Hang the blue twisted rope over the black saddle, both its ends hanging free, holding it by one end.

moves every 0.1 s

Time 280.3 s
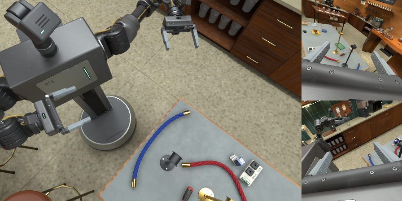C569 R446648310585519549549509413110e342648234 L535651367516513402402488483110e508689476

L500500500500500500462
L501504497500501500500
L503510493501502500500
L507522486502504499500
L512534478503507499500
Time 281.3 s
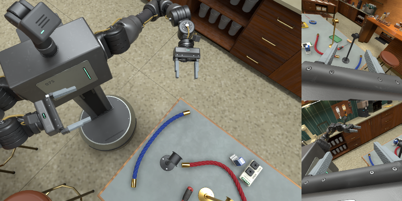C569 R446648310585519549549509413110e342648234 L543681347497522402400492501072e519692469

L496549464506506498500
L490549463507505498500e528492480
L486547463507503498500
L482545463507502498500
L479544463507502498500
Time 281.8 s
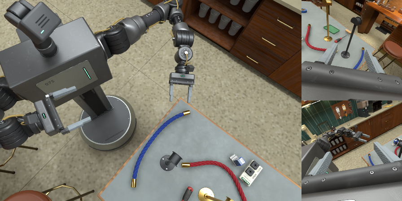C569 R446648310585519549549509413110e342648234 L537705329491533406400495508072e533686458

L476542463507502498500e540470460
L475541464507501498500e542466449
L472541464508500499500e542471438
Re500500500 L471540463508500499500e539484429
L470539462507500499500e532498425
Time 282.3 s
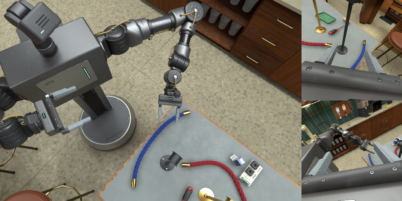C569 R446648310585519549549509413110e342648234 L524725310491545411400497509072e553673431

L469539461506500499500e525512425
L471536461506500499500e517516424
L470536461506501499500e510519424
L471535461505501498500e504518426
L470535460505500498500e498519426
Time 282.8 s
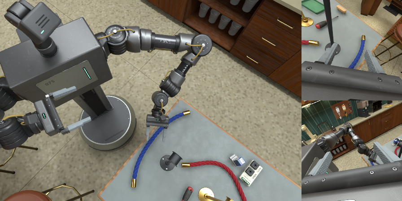C569 R446648310585519549549509413110e342648234 L509744291491554416400498510072e561680393

L471533459504500499500e492518429
L471531457504500499500
L472529456
L472526455502500499500
L472526454
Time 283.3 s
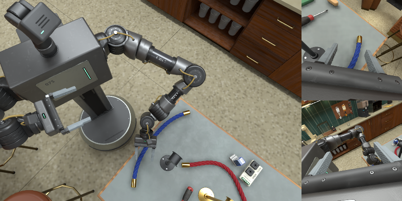C569 R446648310585519549549509413110e342648234 L494759269492558419400499510072e553690359

L473523453
L474522456500501500500e471514454
L477519460
L483515469
L489510479
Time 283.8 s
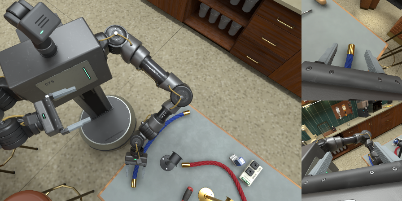C569 R446648309585519549549509413110e342648234 L483769250491558419401499511072e539697338

L495505490500500499500
hold
L500500500
hold
hold
L499507495501500500500
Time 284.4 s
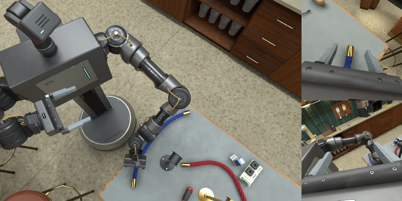C569 R446648310585519549549509413110e342648234 L482770247492559419401500511072e537698336

L498515491503500500500
L497525486504499500500
L498530483504499500500
L497533485503499500500
L498528489
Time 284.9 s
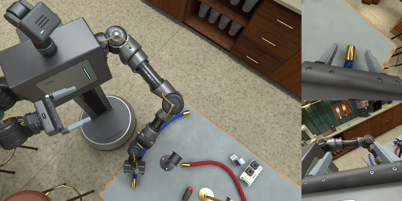C569 R446648310585519549549509413110e342648234 L481782241492563423400500510072e529705331

L499521494
L501512497
L500505499
hold
hold
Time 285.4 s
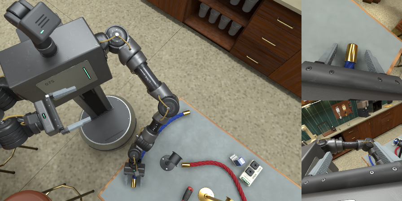C569 R446648310585519549549509413110e342648234 L480788239493563423400500509072e526709330

hold
L500500500500500500460
L500500500500500500460
L500500500500500500460
L500500500500500500460
L500500500500500500460
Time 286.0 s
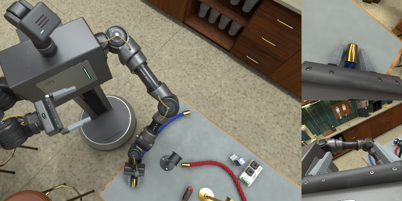C569 R446648310585519549549509413110e342648234 L480789239493563423400500509032e526709330

L500500500500500500461
hold
hold
L500495501
L500488501
L501474500499498500500
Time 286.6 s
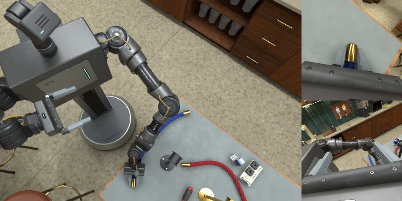C569 R446648310585519549549509413110e342648234 L480788239493563423400500509028e526708330

L501459500498497500500e513475499
L501448501498497500500
L501442501498497500500
L501441501498497500500
L503439501498496500500
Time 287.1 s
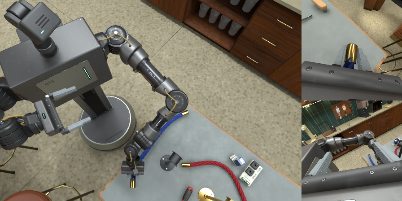C569 R446648310585519549549509413110e342648234 L481762240497560420400500504028e534694330

L504439501499496500500e508463498
L505439501499496500500e506461497
L505440501499496500500e504460496
L506440501499496500500e501457496
L507439501499496500500e500454495
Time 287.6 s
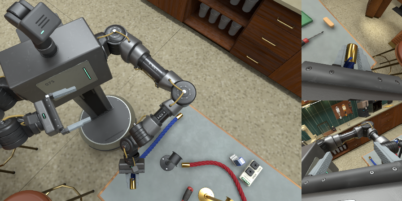C569 R446648310585519549549509413110e342648234 L484732240502558419400500498028e537675329

L507439502499496500500e497452497
L508440503500496500500
L508439503500496500500
L511440505500496500500
L513441507499496499500
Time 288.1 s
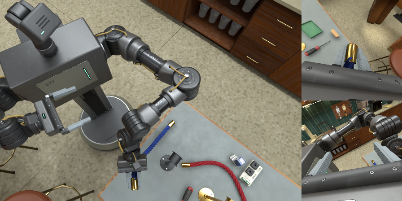C569 R446648310585519549549509413110e342648235 L488703242507557418400500491028e536652331

L518444511499496499500
L523446515499495500500
L530455520500495500500e511469530
L537466527500496500500e518479538
L541478532500497500500e523491543
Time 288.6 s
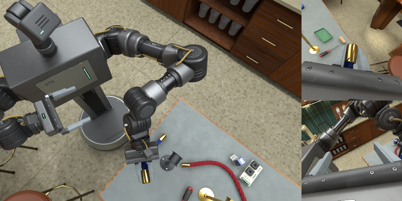C569 R446648310585519549549509413110e342648234 L499680249513556418401500485028e541637344

L543487534499497500500e525502545
L537492529499497500500e521505539
L527496521e514505529
L514498511
L505499503
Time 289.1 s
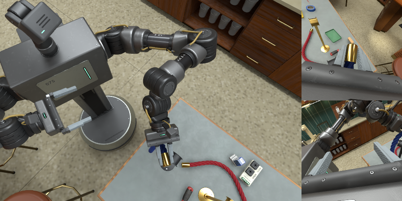C569 R447648310585519549549509413110e342648234 L517675263516554418402500480028e550639361

hold
hold
hold
hold
L504499499500499500500
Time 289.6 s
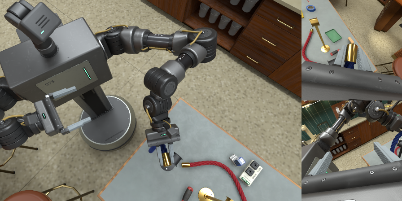C569 R446648310585519549549509413110e342648234 L518675262516554418402500480028e550639361

L510499494
L519500486500500503500
L527500480499501507500
L534501474498501512500
L538503470498501516500
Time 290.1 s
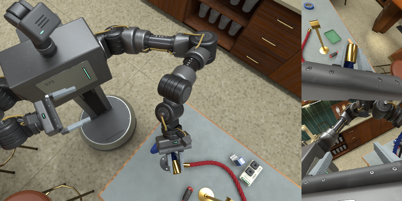C569 R446648310585519549549509413110e342648234 L528675255512555417402491480028e553645363

L538509470498501518500
L534516472498501519500e504523497
L529526475498501520500
L526534477499501520500
L523542481500500519500
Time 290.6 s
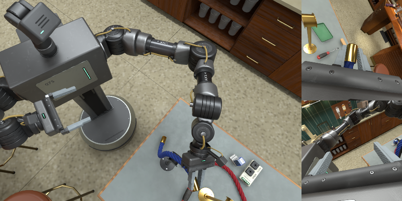C569 R446648310585519549549509413110e342648234 L544685241492554417410459482028e554658360

L520546484500500518500
L516548487501500517500
L511549490501500517500
L508551493501499516500
L505552495502499515500
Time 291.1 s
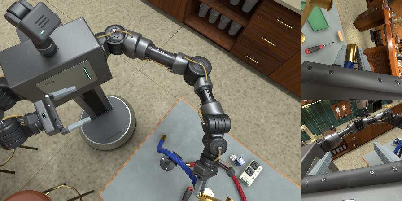C569 R446648310585519549549509413110e342648234 L551710234476551418427434481028e552674353

L503552497502499514500
L501553499502498514500
L499554501502498514500
L497552502502498514500
L495551504502498514500
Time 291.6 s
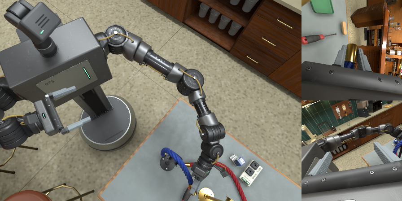C569 R446648310585519549549509413110e342648234 L551736234465547419446419476028e548690348

L493547505502498514500
L491539508502498513500
L488533509503498512500
L489524509502498510500
L490518508502499508500
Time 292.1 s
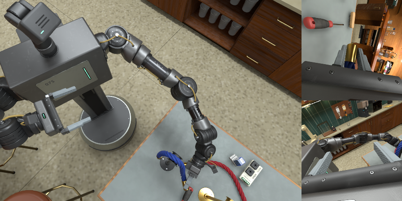C569 R446648310585519549549509413110e342648234 L546755238458543420466411470028e543702347

L493512506501499505500
L496507503500500503500
hold
L499501500500500501500
L500501500
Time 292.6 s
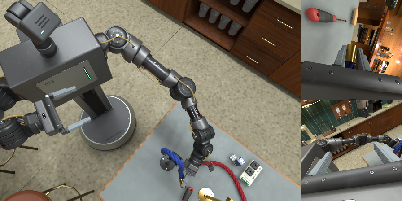C569 R446648310585519549549509413110e342648234 L544758240456541420472409469028e542705348

hold
hold
L500500500
hold
hold
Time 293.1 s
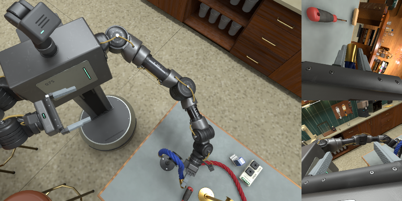C569 R446648310585519549549509413110e342648234 L544758240456541420472409468028e542705348

hold
hold
hold
hold
hold
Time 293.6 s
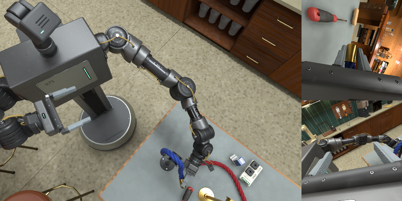C569 R446648310585519549549509413110e342648234 L544758240456541420472409468028e542705348

hold
hold
hold
hold
hold
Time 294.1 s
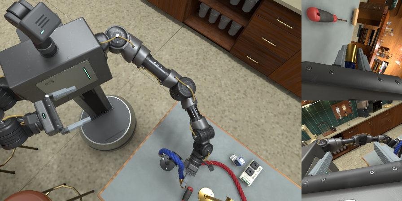C569 R446648310585519549549509413110e342648234 L544758240456541420472409468028e542705348

hold
hold
hold
hold
hold
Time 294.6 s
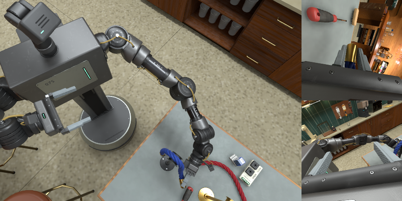C569 R446648310585519549549509413110e342648234 L544758240456541420472409468028e542705348

hold
hold
hold
hold
hold
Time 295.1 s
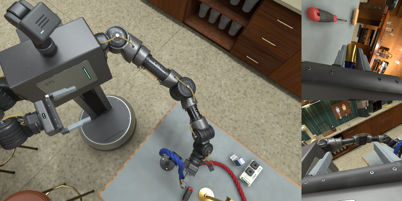C569 R446648310585519549549509413110e342648234 L544758240456541420472409468028e542705348

hold
hold
hold
L500500500499500499540
L500500500499500499540
L500500500500500500540
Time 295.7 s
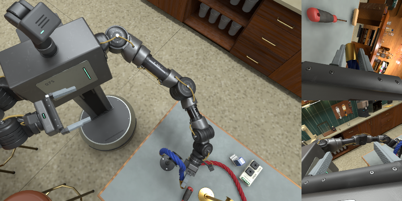C569 R446648310585519549549509413110e342648234 L544759240457541420471409469042e543705348

L500499500500500500540
L500499500500500500537
hold
hold
hold
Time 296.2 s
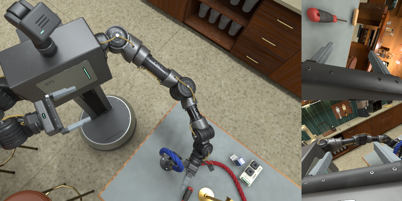C569 R446648310585519549549509413110e342648234 L545758240457541420472409469093e543705348

L501500501499501499500
L507500503498502497500
L516500507497503495500
L528498513495504491500
L537496521493506486500
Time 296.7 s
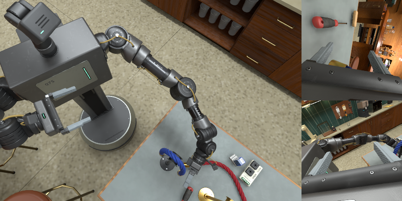C569 R446648310585519549549509413110e342648234 L551758242456541420464410474093e543703348

L541489530493505483500
L539482538495504483500
L536477544496503483500
L531474545497502484500
L528474544498502485500
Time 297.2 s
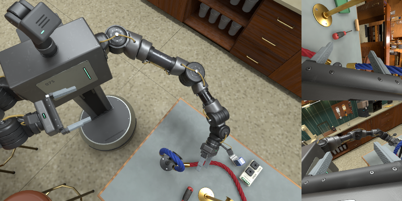C569 R446648310585519549549509413110e342648234 L570750261464545419438423485093e554695366

L525476539499502486500
L518483528500501490500
L510489517500501494500
L504495508
hold
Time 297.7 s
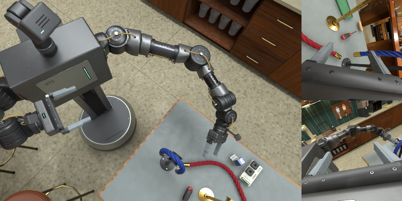C569 R446648310585519549549509413110e342648234 L578742274470550419426434487093e559687380

hold
hold
L500500500
hold
hold
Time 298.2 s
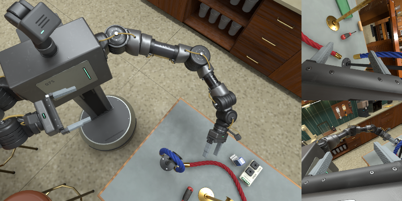C569 R446648310585519549549509413110e342648234 L578742274469550419426433487093e559687380

L500500500
hold
hold
hold
hold
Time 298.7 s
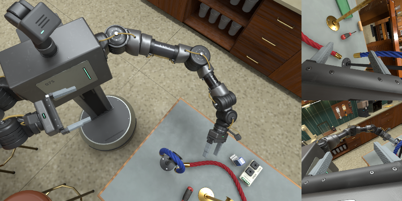C569 R446648310585519549549509413110e342648234 L578742274469550419427433487093e559687380

hold
hold
hold
hold
hold
